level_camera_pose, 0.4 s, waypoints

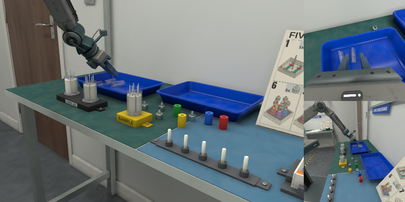R -159 238 1089, 56 72 41, 62 -3 -79, 33. Base. Camera 304, 1 31 95, 100 -2 0
R460560522556572541562497421033 B500500500

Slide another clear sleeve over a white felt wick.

R460568523554572543562501421033
